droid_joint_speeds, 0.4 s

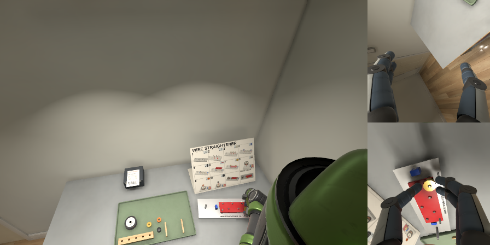R joints 61 -3 82 20 -43 148, 305 -569 861, 0 0 -100, -77 63 0, 27, tips 0 -22 145, 12 21 147, -12 21 147. L joints 10 -25 138 0 -105 0, 401 277 1104, 73 13 -67, -66 -12 -74, 126, tips 0 75 145, 12 -74 147, -12 -74 147. Torso joints 821. Base. Camera 105 -45 1838, 67 -39 -63, -51 -86 0

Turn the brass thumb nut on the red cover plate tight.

[0.15, 0.10, -0.10, 0.64, -0.54, -1.30, 0.78, 0.000, 0.000, 0.000, 0.000, 0.000, 0.000, 0.000, 0.000, 0.000, 0.00, 0.00, 0.00, 0.00, 0.00, 0.00, 0.00, 0.000, 0.000, 0.000, 0.000, 0.000, 0.000, 0.000, 0.000, 0.000, 0.000, 0.000, 0.000, 0.000]
